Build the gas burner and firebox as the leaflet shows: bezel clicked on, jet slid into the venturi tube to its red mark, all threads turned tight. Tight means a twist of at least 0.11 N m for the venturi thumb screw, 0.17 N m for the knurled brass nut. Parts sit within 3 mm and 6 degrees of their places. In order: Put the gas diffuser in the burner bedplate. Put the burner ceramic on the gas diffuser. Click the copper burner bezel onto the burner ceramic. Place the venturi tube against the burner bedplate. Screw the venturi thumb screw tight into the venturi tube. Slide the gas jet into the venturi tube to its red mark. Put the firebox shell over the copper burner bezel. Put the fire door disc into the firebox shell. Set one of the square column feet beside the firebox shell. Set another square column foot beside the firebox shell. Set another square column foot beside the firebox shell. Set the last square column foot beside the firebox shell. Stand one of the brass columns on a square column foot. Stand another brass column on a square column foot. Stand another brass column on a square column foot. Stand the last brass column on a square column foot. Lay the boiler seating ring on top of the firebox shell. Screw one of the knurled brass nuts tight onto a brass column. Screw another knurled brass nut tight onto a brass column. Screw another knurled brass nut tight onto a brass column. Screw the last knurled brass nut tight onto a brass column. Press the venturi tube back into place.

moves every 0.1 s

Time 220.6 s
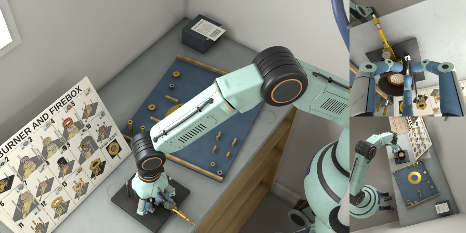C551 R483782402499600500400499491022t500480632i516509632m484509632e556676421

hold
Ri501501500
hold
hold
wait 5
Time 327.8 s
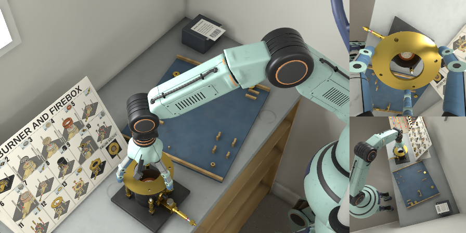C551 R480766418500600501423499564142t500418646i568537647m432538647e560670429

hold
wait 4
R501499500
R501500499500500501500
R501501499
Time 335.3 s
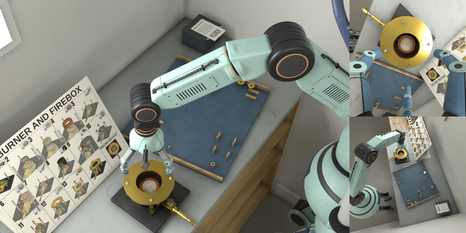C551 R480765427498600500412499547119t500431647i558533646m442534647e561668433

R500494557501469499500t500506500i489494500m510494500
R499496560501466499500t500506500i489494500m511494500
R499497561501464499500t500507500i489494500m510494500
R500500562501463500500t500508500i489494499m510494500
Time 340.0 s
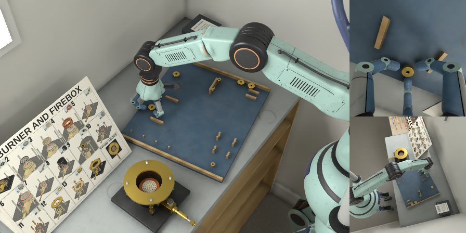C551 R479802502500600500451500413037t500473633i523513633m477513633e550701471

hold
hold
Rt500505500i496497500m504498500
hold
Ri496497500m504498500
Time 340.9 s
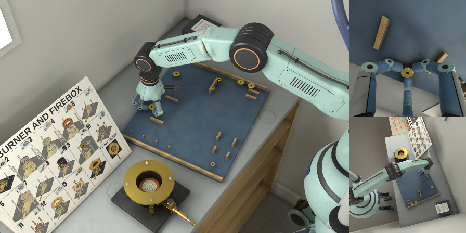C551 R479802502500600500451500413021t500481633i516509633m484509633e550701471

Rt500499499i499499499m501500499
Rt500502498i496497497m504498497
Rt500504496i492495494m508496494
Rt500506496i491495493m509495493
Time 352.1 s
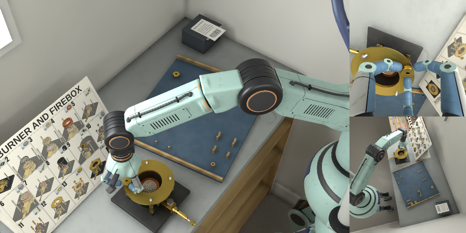C551 R465780415500600500424500566028t500478633i519511633m481511632e546690426

R500500501500442500500
R500500501500442500500
R500500500500443500500
R500500500500443500500
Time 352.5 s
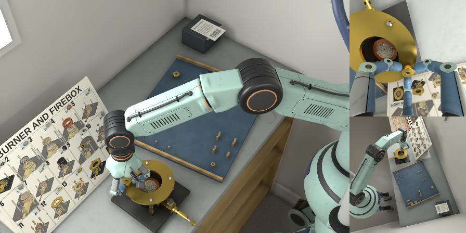C551 R465780415500600499402500483028t500478633i519511633m481511632e546690426

R500500500500441500500
R500500500501442500500
R500500500501442500500
R500501499500442500500
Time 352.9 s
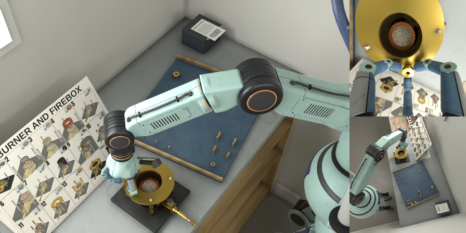C551 R465780415500600500451500413028t500478633i519511633m481511632e546690426

R500501500500441500500
R500500500500442500500
R500499500501441500500
R500500500501442500500
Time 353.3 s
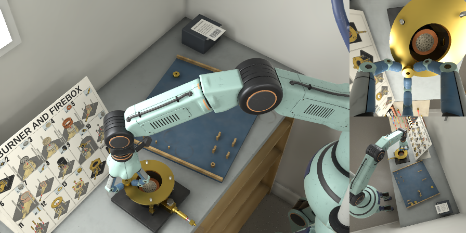C551 R465780415500600500527499404028t500478633i519511633m481511632e546690426

R500500500500442500500
R500500500500443500500
R500500500500442500500
R500500500500445500500t500505500i496497500m504498500
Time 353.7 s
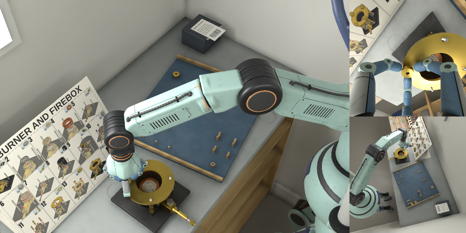C551 R465780415501600499596499470027t500479633i519511633m481511632e546691426

R500500500500466500500
Rt500505500i495497500m504498500
Rt500500499i498499499m501499499
Rt500503497i496498496m505497496
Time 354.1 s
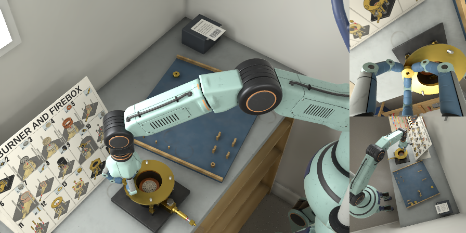C551 R465780415501600499599499489021t500481633i516509633m484509633e546691426

Rt500505496i493496494m508495494
R500500500500504500500t500506496
R500499500500524500500t500507496i492496495m509495495
R500499500500546500500t500506497i492496496
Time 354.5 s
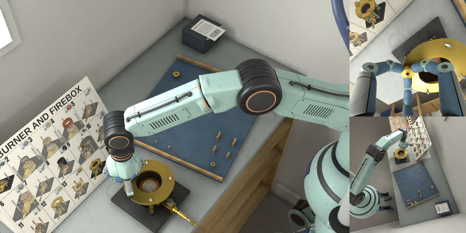C551 R465780415501600499594499465019t500483632i515508631m485509632e546691426

R500499500500557500500
R500499500500559500500
R500500500500559500500
R500500500500559500500
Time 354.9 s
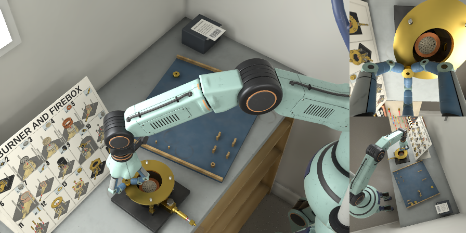C551 R465780415500600499531499405019t500483632i516507632m485509632e546691426

R500499500500558500500
R500500500500558500500
R500500500500557500500
R500500500500559500500
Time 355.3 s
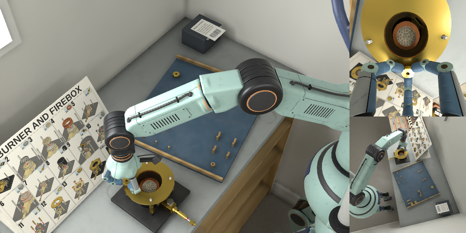C551 R465780415500600500446500416019t500483632i516507632m485509632e546690426

R500500500500558500500i491498495m507494495
R500500500499558500500
R500500500499559500500
R500499501500558500500
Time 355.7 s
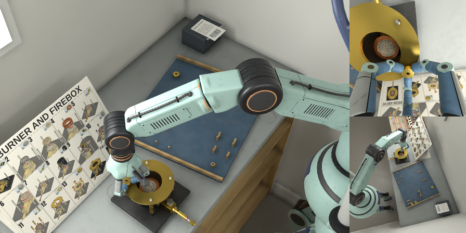C551 R465780415500600500401500490019t500483632i515508632m485509632e546690426

R500500501500558500500
R500500500500558500500
R500500501500558500500
R500500501499557500500
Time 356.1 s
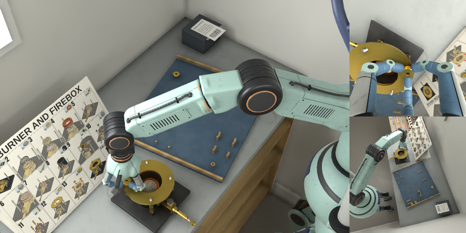C551 R465780415501600500429500570019t500483632i515508632m485509632e546691426

R500500501499558500500
R500500501500559500500
R500500501500559500500i491498495m507493495
R500500500500559500500
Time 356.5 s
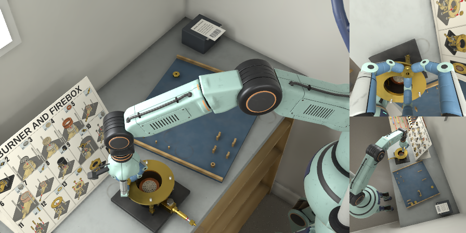C551 R465780415501600500500500600019t500483632i515508632m485509632e546691426

R500500500500558500500
R500500500500558500500
R500500500500558500500
R500500500500554500500
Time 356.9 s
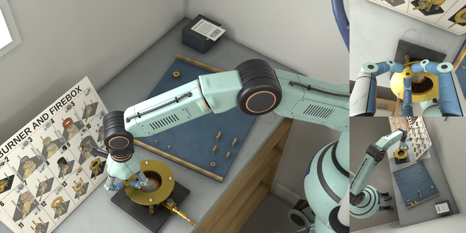C551 R465780415501600499577500563019t500483632i515508632m485508632e546691426

R500500500500534500500
R500499500500512500500
hold
hold
hold
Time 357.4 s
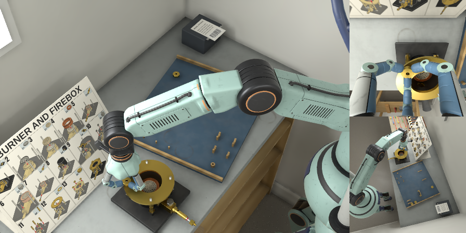C551 R465780415501600499593499538019t500482632i515508632m484508632e546691426

Rt500504498i494498497m506495496
Rt500501499i498499499m502498499
Rt500499500i501500500m499500500
Rt500497500i503502500m498501500
Rt500497500m498501500
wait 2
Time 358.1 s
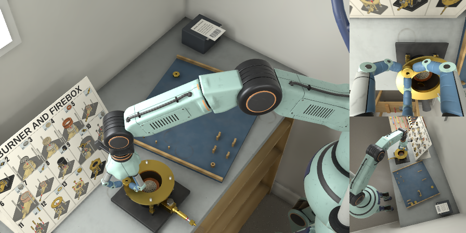C551 R465780415501600499593499538026t500479632i518510632m482510633e546691426

Ri501501500m499501500
R500501500500496500500
R500501500500476500500
R500500500500453500500
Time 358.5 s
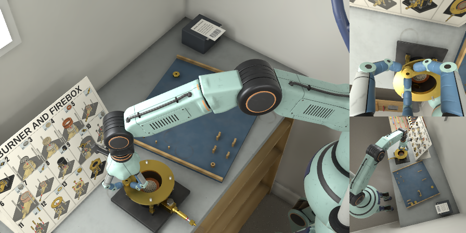C551 R465780415501600499580500560027t500478632i519511632m481511633e546691426

R500500500500444500500
R500500500500442500500
R500500500500442500500
R500500500500441500500
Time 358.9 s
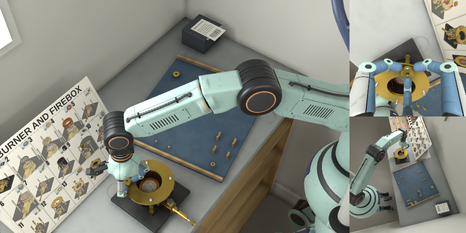C551 R465780415501600500503500600027t500478632i519511632m481511633e546691426

R500500500500443500500
R500500500500442500500
R500500500500441500500
R500500500500442500500
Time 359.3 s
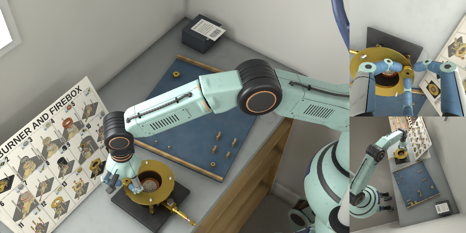C551 R465780415501600500425501566027t500478632i519511632m481511633e546691426

R500500500500442500500
R500500500500441500500
R500500500500441500500
R500500500500443500500
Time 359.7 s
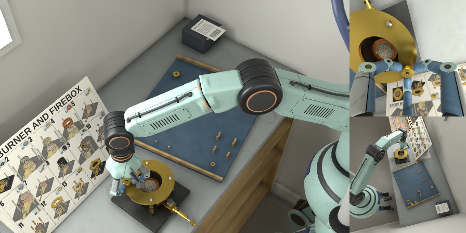C551 R465780415500600500402500483027t500478632i519511632m481511633e546691426

R500500500500443500500
R501500500500442500500
R501500500501442500500
R500500500501441500500
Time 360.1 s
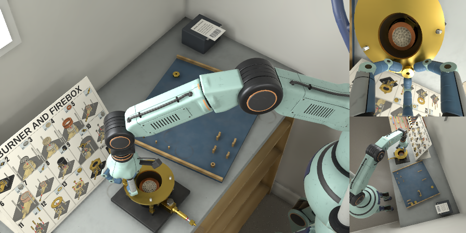C551 R465780415500600500452500412027t500478632i519511632m481511633e546690426

R500500500500442500500
R500500500500442500500
R500500500500442500500
R500500500501442500500
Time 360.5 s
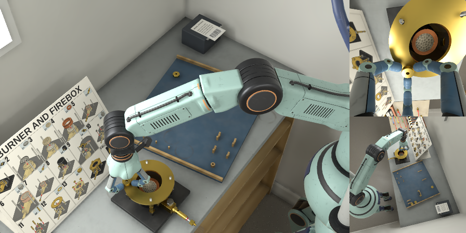C551 R465780415500600499538499407027t500478632i519511632m481511633e546690426

R500500500501442500500
R500500500500442500500
R500500500500442500500
R500500500500446500500t500505500i496498500m504498500
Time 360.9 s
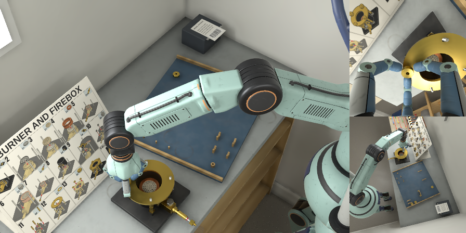C551 R465780415501600500596499471027t500479632i519511632m481511633e546691426

R500500500500467500500
R500500500500489500500m504498500
Rt500500499i499500499m502499498
Rt500502498i497498498m504498497
Rt500504497i495497496m506497495
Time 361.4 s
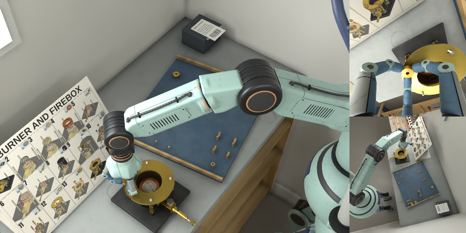C551 R465780415501600499600499490022t500481633i516510632m484509633e546691426

R500500500500505500500m506497496
R500500500500525500500t500505498i495497497m507496497
R500499501500547500500t500504498m506497497
R500499501500557500500
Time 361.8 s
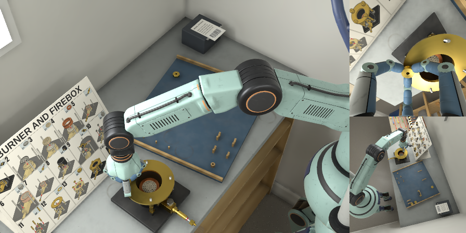C551 R465781415501600499593499464020t500482632i516509631m485509632e546691426

R500500500500558500500t500505498i493497497m507496496
R500500500500558500500t500506497i492496496m508495495
R500500500500557500500i492496495
R500500500500558500500
